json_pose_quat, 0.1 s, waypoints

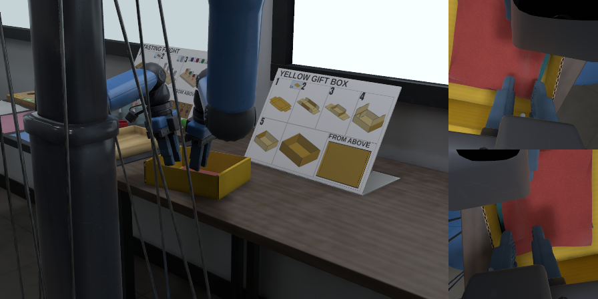R 343 147 75, 2 23 -97, 97 23 7, 22. L 323 224 73, 12 -21 -97, -97 -23 -7, 22. Base. Camera -687 -894 553, 70 65 -29, 68 -73 1
{"right": {"position": [0.343, 0.147, 0.075], "rotation": [0.067, -0.612, -0.782, -0.098], "gripper": 0.022}, "left": {"position": [0.323, 0.224, 0.073], "rotation": [0.045, 0.777, -0.617, 0.113], "gripper": 0.022}, "base": [0.000, 0.000, 0.000]}

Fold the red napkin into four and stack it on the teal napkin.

{"right": {"position": [0.341, 0.147, 0.093], "rotation": [0.067, -0.612, -0.782, -0.096]}, "left": {"position": [0.321, 0.224, 0.092], "rotation": [0.032, 0.775, -0.619, 0.123]}}
